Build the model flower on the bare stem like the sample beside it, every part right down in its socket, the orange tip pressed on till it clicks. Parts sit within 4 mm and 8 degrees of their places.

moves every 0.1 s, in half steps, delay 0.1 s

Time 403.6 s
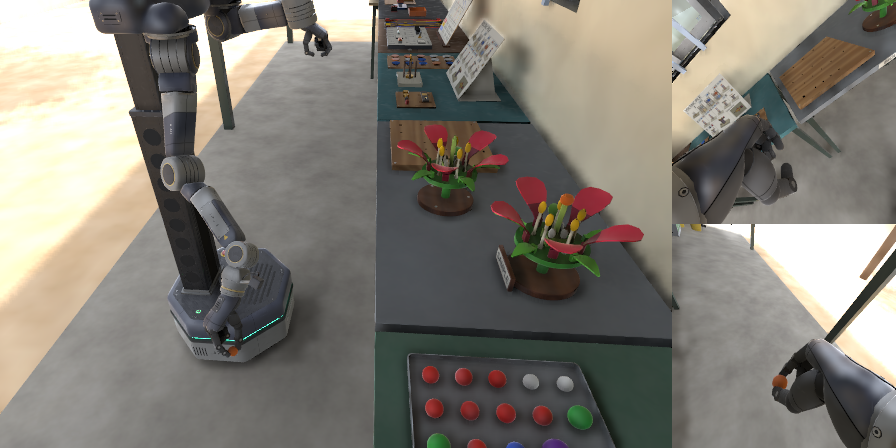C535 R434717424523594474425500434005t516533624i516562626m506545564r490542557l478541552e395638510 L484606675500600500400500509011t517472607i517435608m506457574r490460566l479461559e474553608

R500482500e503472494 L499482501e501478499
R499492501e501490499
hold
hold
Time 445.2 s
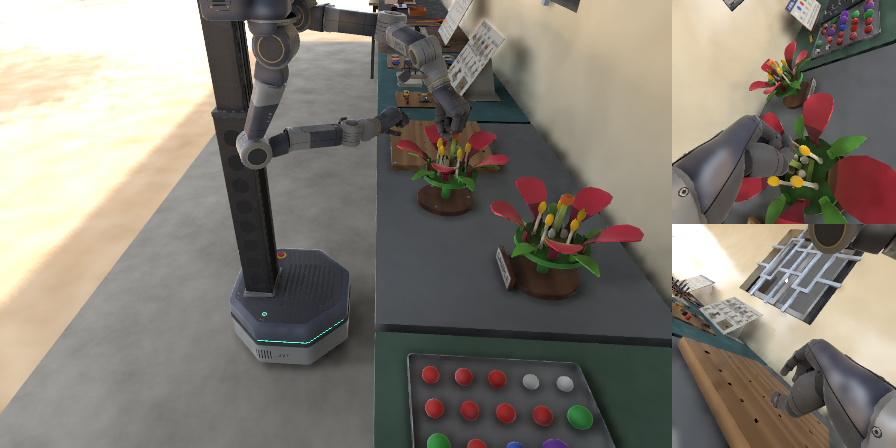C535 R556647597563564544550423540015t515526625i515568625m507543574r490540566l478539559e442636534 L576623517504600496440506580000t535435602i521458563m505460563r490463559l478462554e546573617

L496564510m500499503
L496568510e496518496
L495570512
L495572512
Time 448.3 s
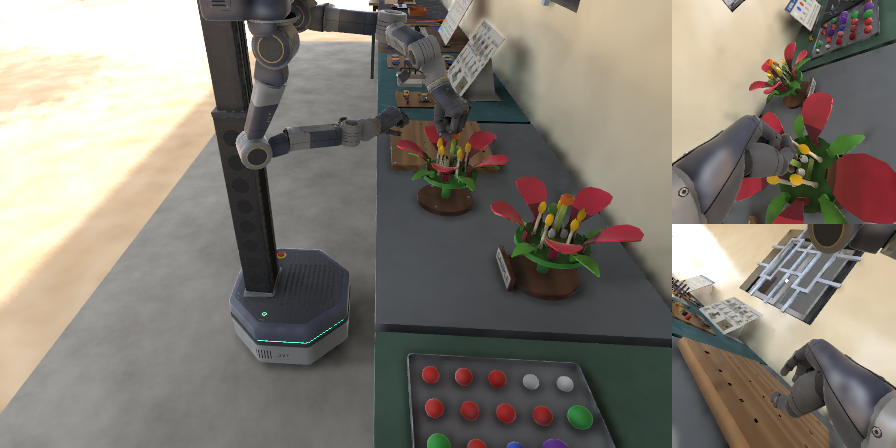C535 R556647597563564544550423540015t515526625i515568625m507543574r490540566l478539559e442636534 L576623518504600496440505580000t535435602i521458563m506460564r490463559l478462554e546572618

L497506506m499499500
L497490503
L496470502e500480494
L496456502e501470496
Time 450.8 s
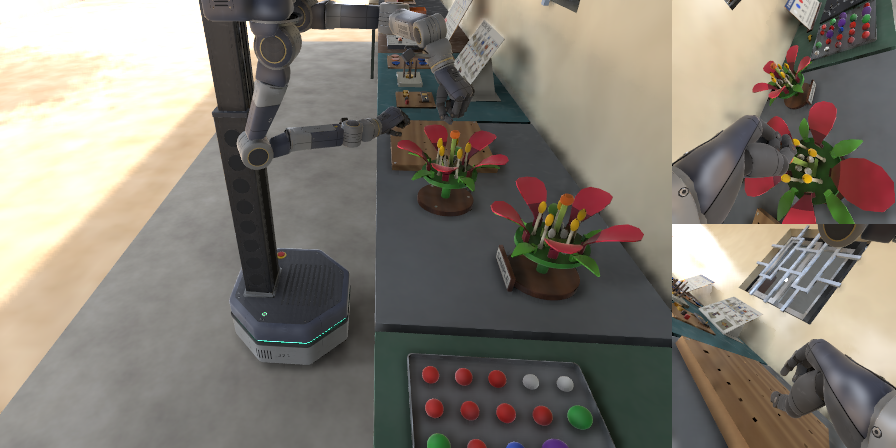C535 R557648597563564544551423539015t515526625i515568625m507543574r490540566l478539559e441635534 L575612519500600500439500579000t535435602i521458563m505460564r490463559l478462554e546565617

L499534501
L499534501
L497528500
L496522502e500506500
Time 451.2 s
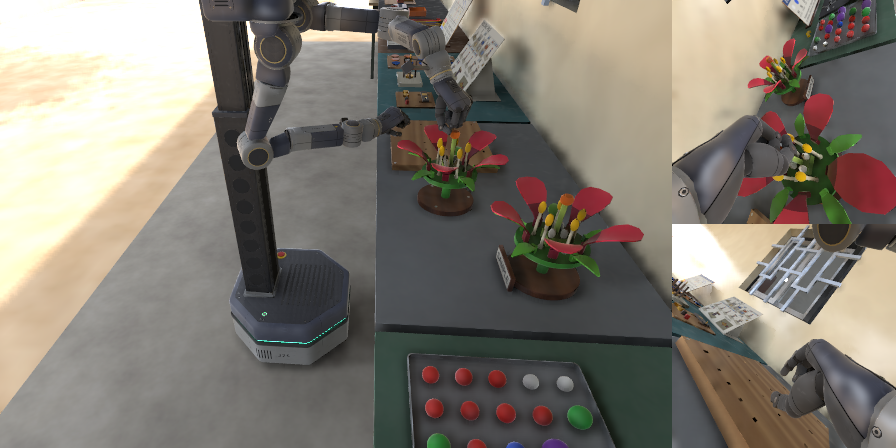C535 R557648597563564544551423539015t515526625i515568625m507543574r490540566l478539559e441635534 L575620519500600500439500579000t535435602i521458563m505460564r490463559l478462554e546569617

L497518503
L499516504
L496522504
L497528506
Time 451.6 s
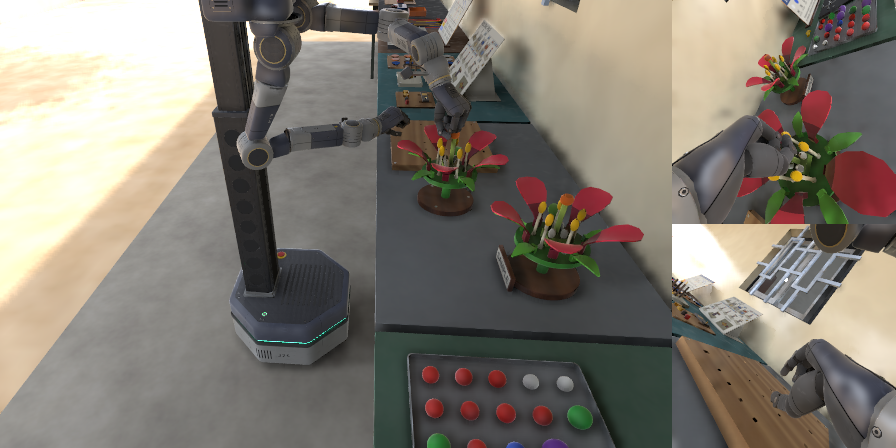C535 R557647597563564544551423539015t515526625i515568625m507543574r490540566l478539559e441636534 L575622519501600499439501579000t535435602i521458563m505460564r490463559l478462554e546570618

L497536509m501499500
L497544509
L496552510
L495560512
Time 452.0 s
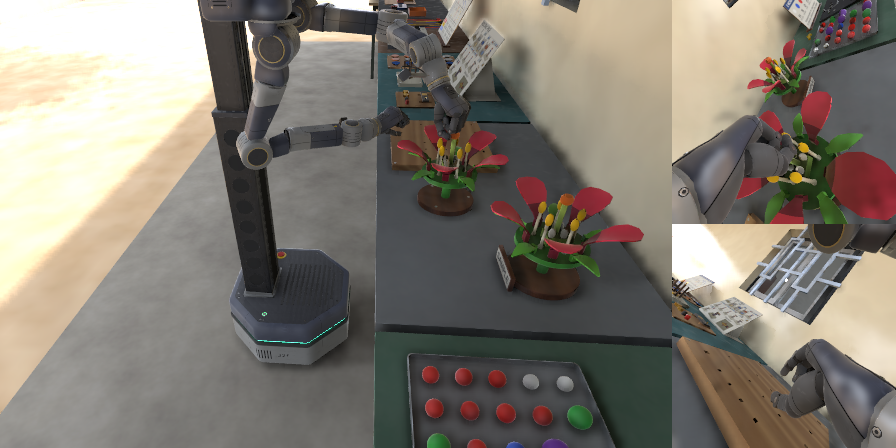C535 R556647597563564544550423539015t515526625i515568625m507543574r490540566l478539559e442636534 L575623518503600497440504580000t535435602i521458563m506460563r490463559l478462554e546572618

L495566514m500499501
L495570514
L506504497501500501500
Lm499499502
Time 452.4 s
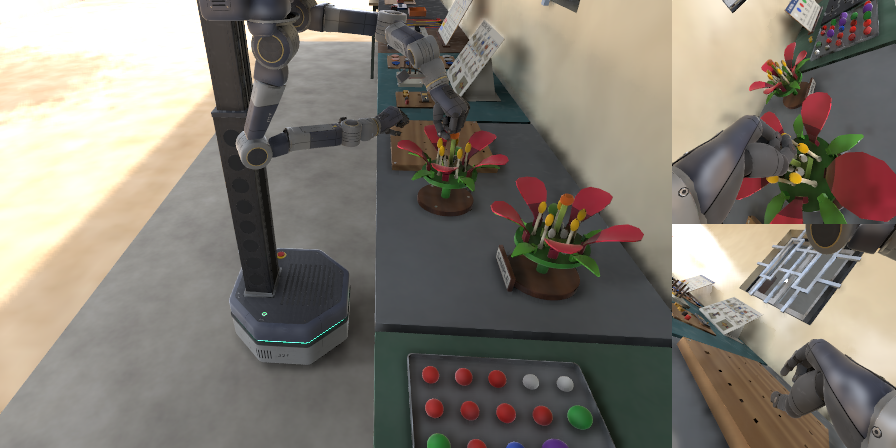C535 R556647597563564544550423540015t515526625i515568625m507543574r490540566l478539559e442636534 L575623518505600495440507580000t535435602i521458563m506460563r490463559l478462554e546572619

hold
hold
hold
L492502503m500501500
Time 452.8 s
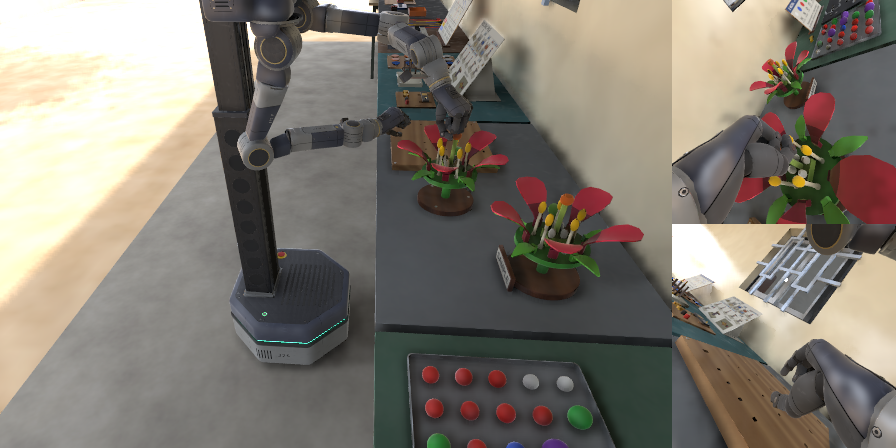C535 R557648597563564544551423539015t515526625i515568625m507543574r490540566l478539559e441636534 L576623518504600495440506580000t535435602i521458563m505459565r490463559l478462554e546573619

L496500502
Lm501501499
hold
L497498503
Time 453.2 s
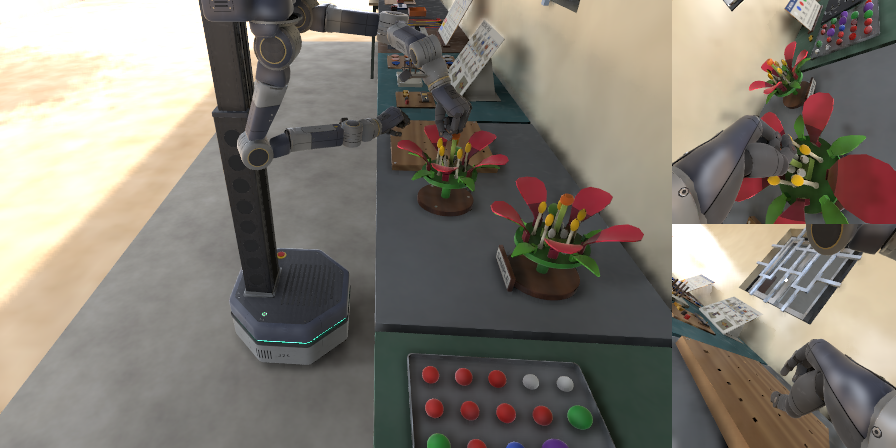C535 R557648597563564544551423539015t515526625i515568625m507543574r490540566l478539559e442636534 L576623518504600496440506580000t535435602i521458563m506460564r490463559l478462554e546572619

L496492504
L495474506504500504500
L495452506509498508500e498466490
L504442504507498507500e498462485
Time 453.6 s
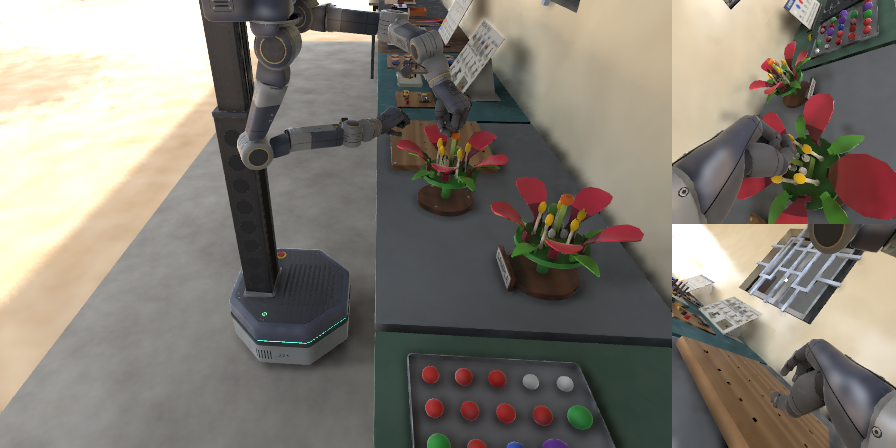C535 R557648597563564544551423539015t515526625i515568625m507543574r490540566l478539559e441636534 L576619519502600498439502580000t535435602i521458563m506460564r490463559l478462554e546571619

L523442502e498470485
L533446503e497476489
L533448503
L524460503
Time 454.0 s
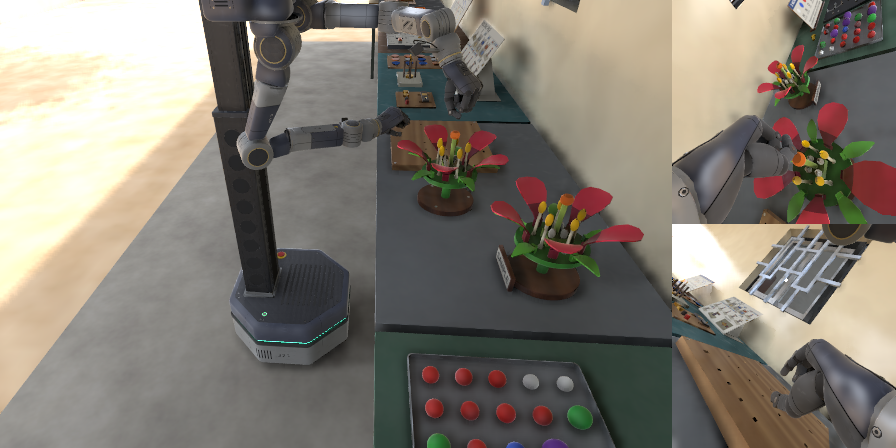C535 R557648597563564544551423539015t515526625i515568625m507543574r490540566l478539559e441636534 L581607519499600500439499579000t535435602i521458563m506460564r490463559l478462554e546564616

L517470502
L510480501
L504490501
hold
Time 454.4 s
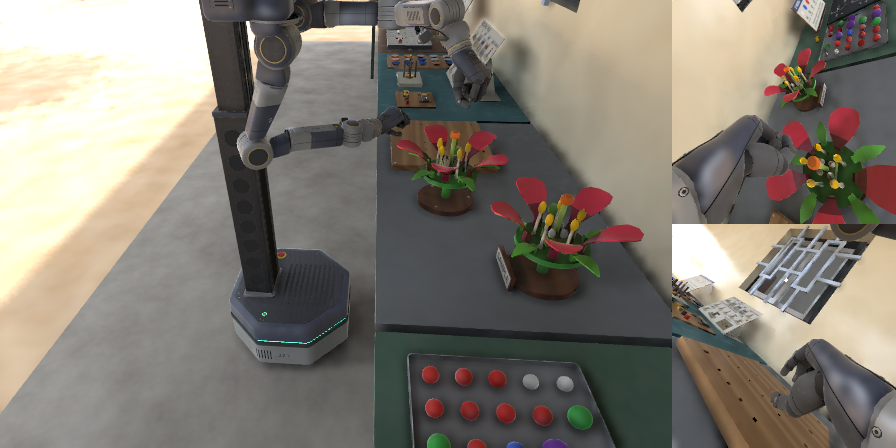C535 R557648597563564544551423539015t515526625i515568625m507543574r490540566l478539559e441635534 L585601519499600501439499579000t535435602i521458563m506460564r490463559l478462554e545561614

L499498501
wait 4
L497498503
L497496503
hold
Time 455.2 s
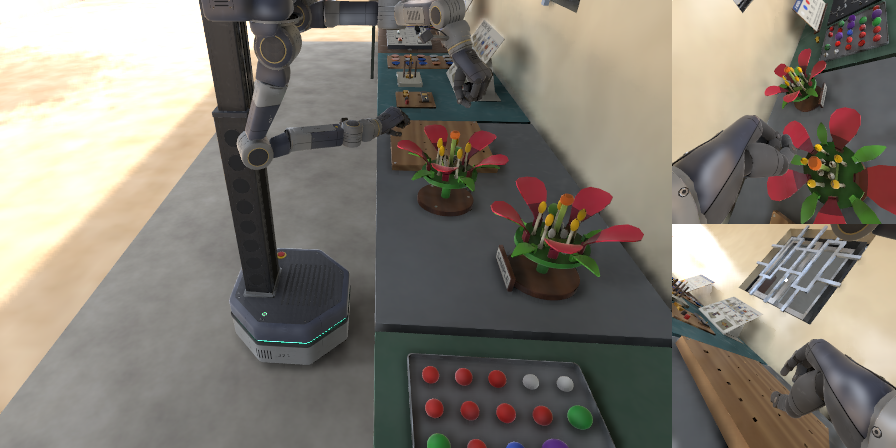C535 R557648597563564544551423539015t515526625i515568625m507543574r490540566l478539559e441635534 L585601519499600500439499579000t535435602i521458563m506460564r490463559l478462554e545561614

L497498500
hold
hold
hold
hold
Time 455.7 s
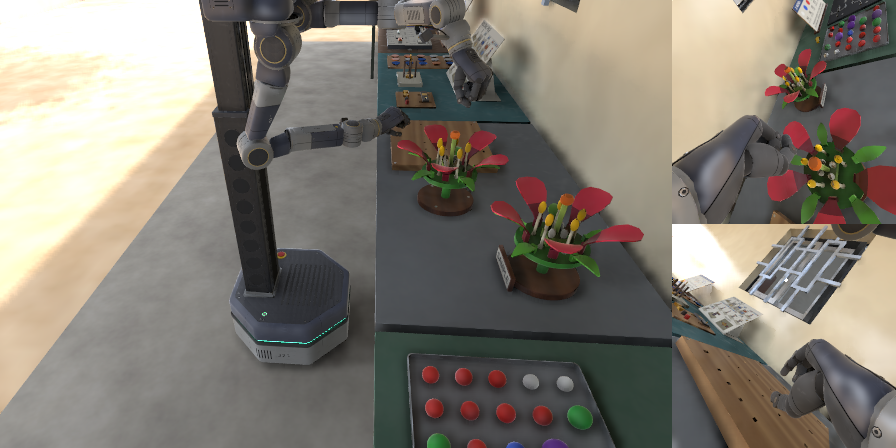C535 R557648597563564544551423539015t515526625i515568625m507543574r490540566l478539559e441635534 L585601519499600500439499579000t535435602i521458563m506460564r490463559l478462554e545561613

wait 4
L492494506
L481490512
L461478521
L444468530e510480542
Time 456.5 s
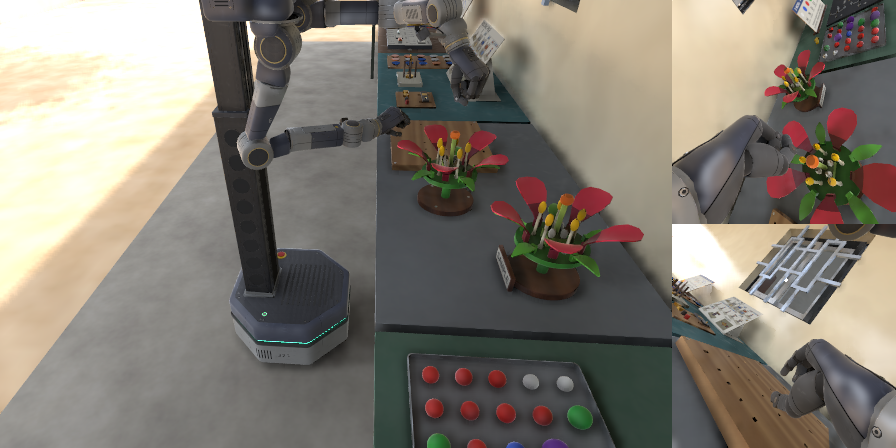C535 R557648597563564544551423539015t515526625i515568625m507543574r490540566l478539559e441635534 L582600521499600500439499579000t535435602i521458563m506460564r490463559l478462554e545561615

L435462535e509474546
L431462536e506474541
L432462535
L439466531
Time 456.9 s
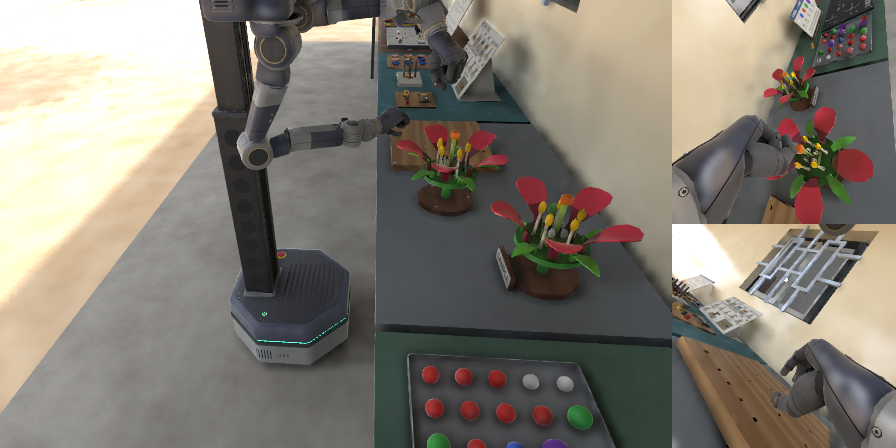C535 R557648597563564544551423540015t515526625i515568625m507543574r490540566l478539559e441636534 L568592528500600500439500579000t535435602i521458563m506460564r490463559l478462554e547556625

L455474521
L474486514
L489494506
hold
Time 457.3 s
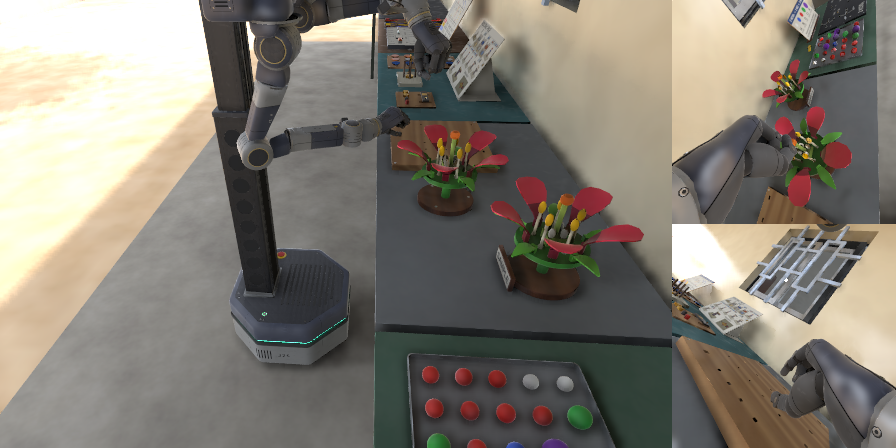C535 R557648597563564544551423539015t515526625i515568625m507543574r490540566l478539559e442636534 L560587532500600500439500579000t535435602i521458563m506460564r490463559l478462554e547553629

hold
hold
hold
Lt499506506i500505512m499501504r500500501
Lt498526519i500500540m499499524r500503512l501502504
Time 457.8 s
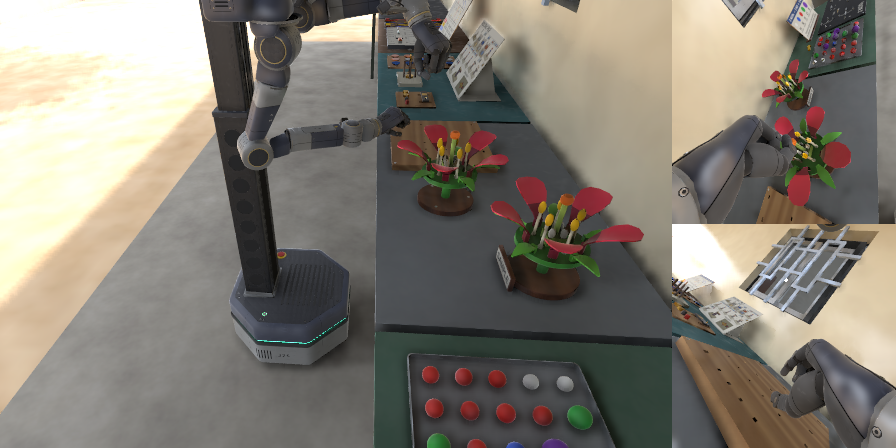C535 R557648597563564544551423539015t515526625i515568625m507543574r490540566l478539559e441636534 L560587532499600500439499579000t534436603i520460566m506461565r490463559l478462554e547552629

Lt490551524i501470559m499474553r499492544l502503526
Lt484562514i503438548m499441554r497457560l498480550
Lt484550503i501437519m499443533r498430546l493441544
Lt489530497m499462508r498440517l491435520
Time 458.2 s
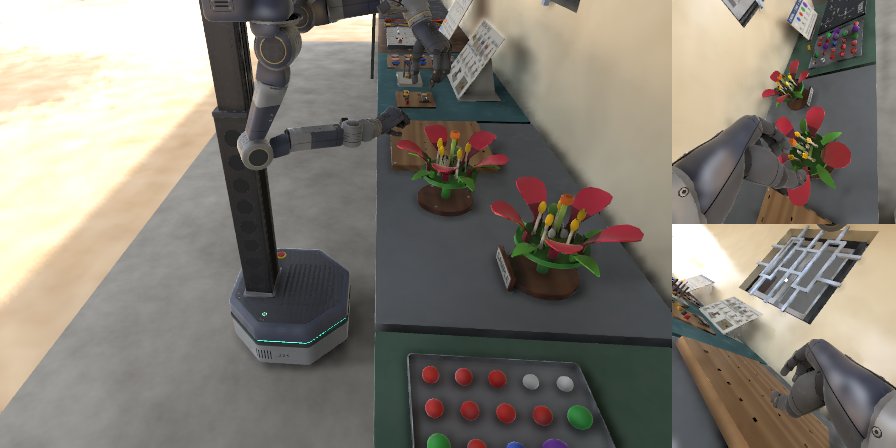C535 R557648597563564544551423539015t515526625i515568625m507543574r490540566l478539559e441636534 L560587532499600500439499579058t523493627i522417628m505422624r489441616l477456597e547552629

Li499487497m500482500l497458499
Lr500490498l500482494
Ll501493496
hold
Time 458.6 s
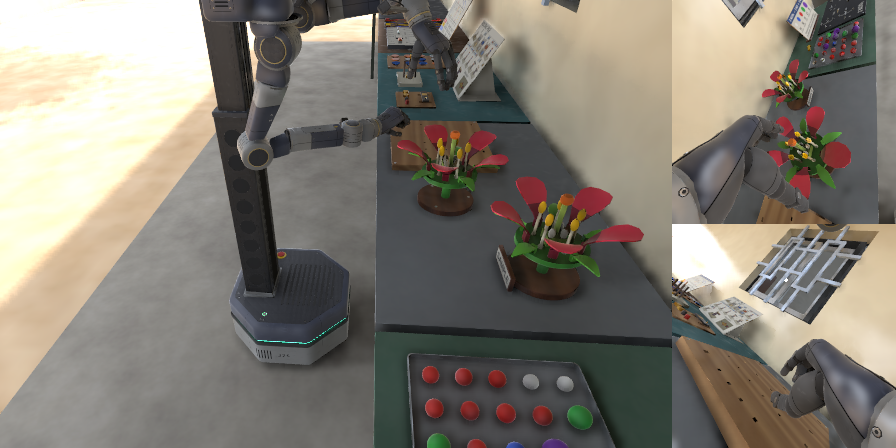C535 R557648597563564544551423539015t515526625i515568625m507543574r490540566l478539559e441636534 L560587532499600500439499579096t515512623i522395624m504395626r487394622l472398604e547552629

hold
hold
hold
hold
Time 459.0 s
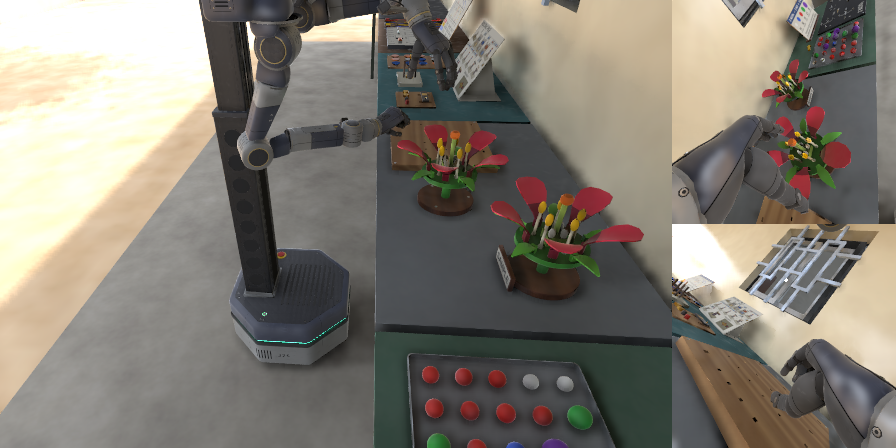C535 R557648597563564544551423539015t515526625i515568625m507543574r490540566l478539559e441636534 L560587532499600500439499579096t515513623i521395625m504394626r488394622l473399604e547552629

hold
hold
hold
hold
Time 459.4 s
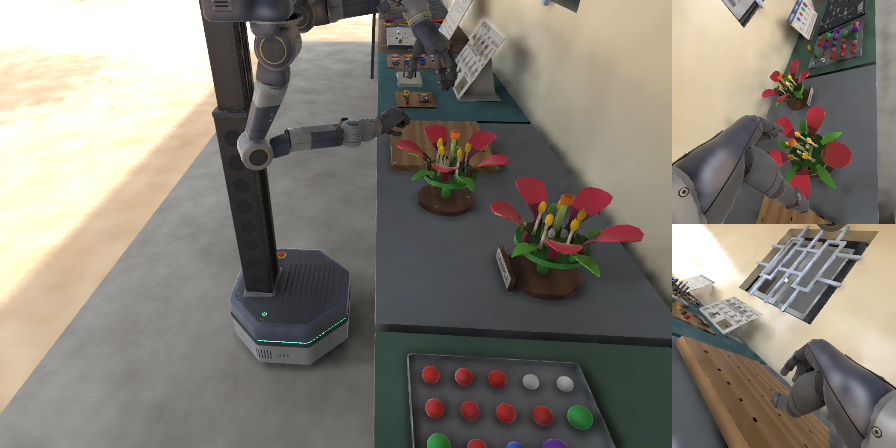C535 R557648597563564544551423539015t515526625i515568625m507543574r490540566l478539559e441636534 L560587532499600500439499579096t515513623i521395625m504394626r488394622l473399604e547552629

done
